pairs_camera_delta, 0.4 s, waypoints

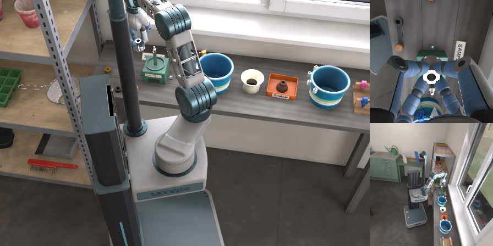R -190 -333 1910, 0 61 79, 80 -48 36, 18, tips 0 -18 156, 18 0 157, 0 19 157, -19 0 157. Base. Camera 1494, -1 -62 -79

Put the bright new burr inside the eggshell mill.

position x=+61 y=-11 z=-26 rotation rx=-0.4 ry=+1.0 rz=+0.7 grip=-15 thumb thumb_x=+0 thumb_y=+33 thumb_z=-23 index index_x=-47 index_y=+0 index_z=-41 middle middle_x=+0 middle_y=-46 middle_z=-39 ring ring_x=+45 ring_y=+0 ring_z=-38 | base forward=+0 left=+0 turn_left=+0.0
